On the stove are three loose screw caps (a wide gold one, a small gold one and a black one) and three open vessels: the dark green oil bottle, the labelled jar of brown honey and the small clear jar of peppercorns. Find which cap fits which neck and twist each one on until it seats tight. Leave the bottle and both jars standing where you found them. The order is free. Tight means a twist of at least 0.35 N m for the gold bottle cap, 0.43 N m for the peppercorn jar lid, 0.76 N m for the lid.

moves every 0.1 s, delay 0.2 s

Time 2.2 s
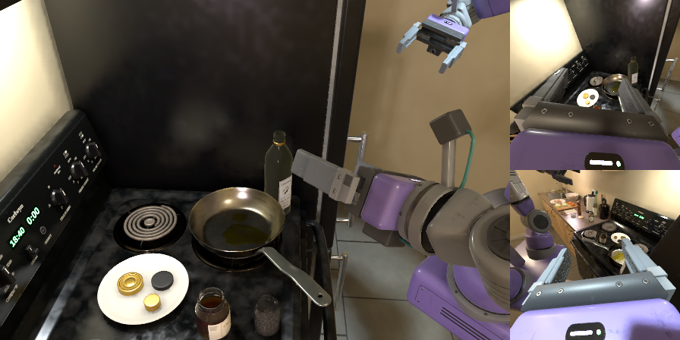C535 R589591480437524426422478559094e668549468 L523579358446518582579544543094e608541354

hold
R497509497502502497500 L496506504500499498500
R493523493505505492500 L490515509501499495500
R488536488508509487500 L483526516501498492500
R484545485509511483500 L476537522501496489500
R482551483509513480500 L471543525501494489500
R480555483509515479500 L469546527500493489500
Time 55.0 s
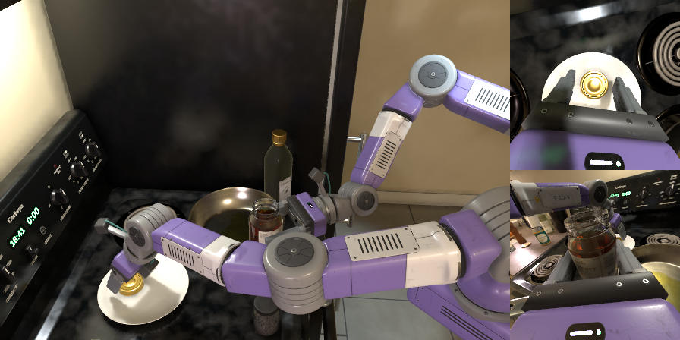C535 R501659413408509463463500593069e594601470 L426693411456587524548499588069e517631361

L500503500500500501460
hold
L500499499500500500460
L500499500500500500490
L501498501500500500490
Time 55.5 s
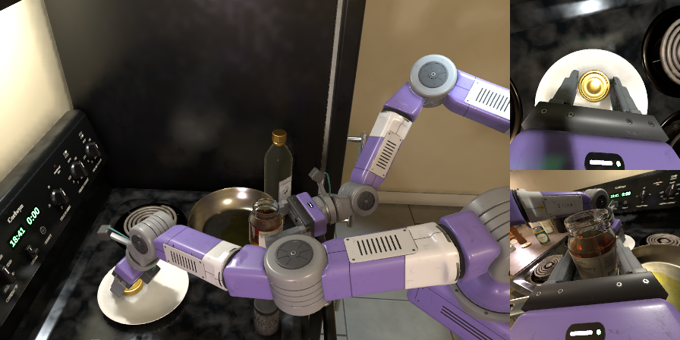C535 R501659413408509463463500593069e595601470 L426697411456586524547500588059e517633362

L501488500500501500490
L501475499500502500500
L503460500500503499500e498481490
L507449501500505499500e499476486
L515445502500508500500e502475478
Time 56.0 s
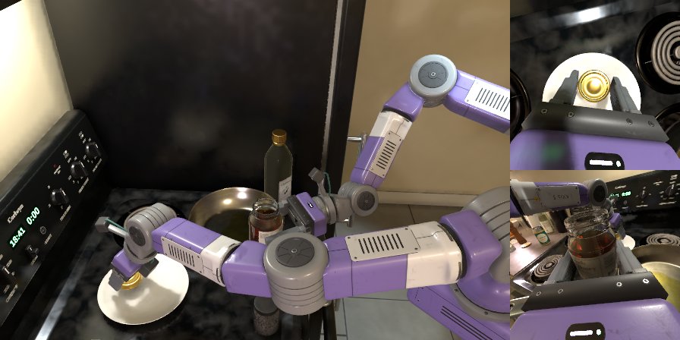C535 R501659413408509463463500593069e595601470 L426689411456586525549500587058e517630360

L523446502500510500500
L533452502500511500500
L540456503500513499500
L546461503500514499500
L550466503500515499500
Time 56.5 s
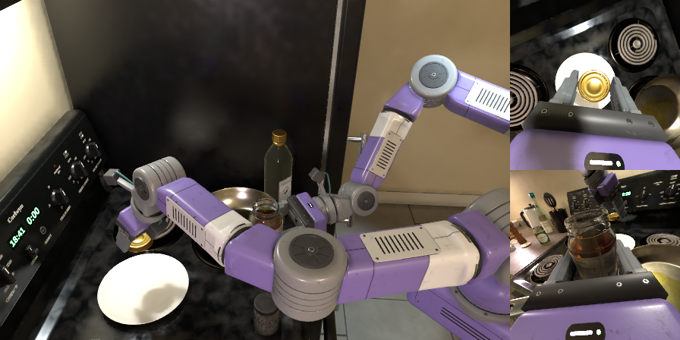C535 R501659413408509463463500593069e595601470 L438661412461586532563500577058e518616347

L551468503500515499500
L552468504501515499500e513486477
L553470504501515499500e513489479
L554473503500515499500e513489481
L556479503500513499500e514490481
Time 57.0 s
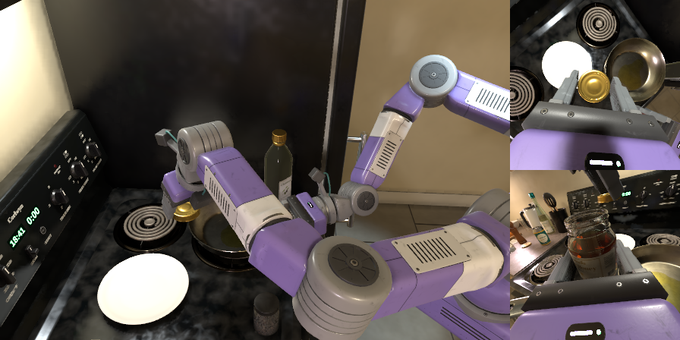C535 R501659413408509463463500593069e595601470 L466641414471586541582500557058e526605332

L558486504500511499500e513493483
L557495503500508499500
L552503503500506499500
L535510502501504499500
L517514501
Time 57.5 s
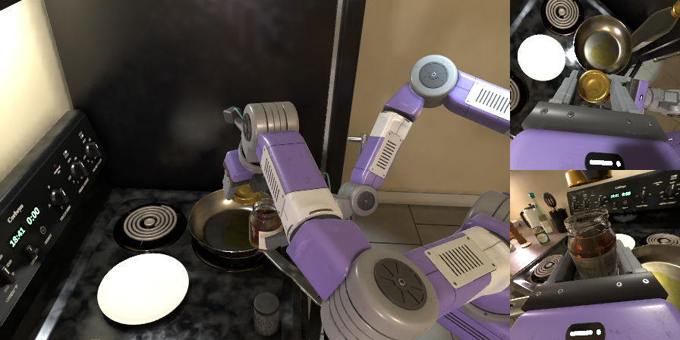C535 R501659413408509463463500593069e595601470 L496634416480587546592501540058e534600322

L506510501
L501504500500500500500
hold
hold
hold
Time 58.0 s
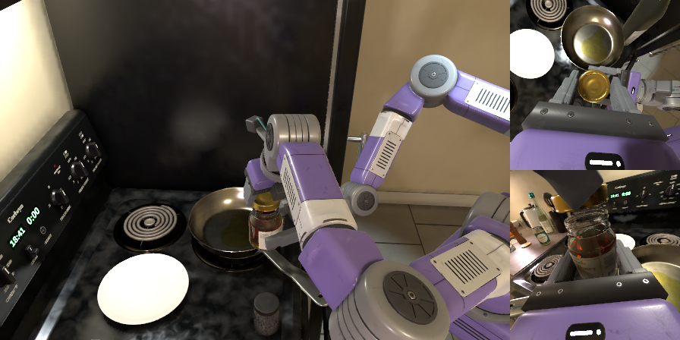C535 R501659413408509463463500593069e595601470 L503638417482587547593500537058e536601319

hold
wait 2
L501503501
L500507502
L500509501
L500507500
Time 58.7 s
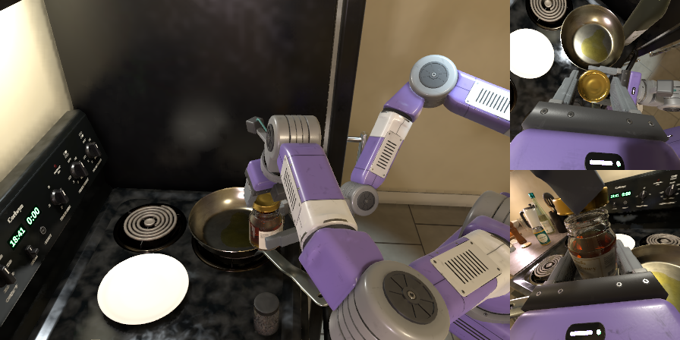C535 R501659413408509463463500593069e595601470 L504639417482587547593500537058e536601319

L500504500
hold
hold
L500501500
L501503500500500500513
hold
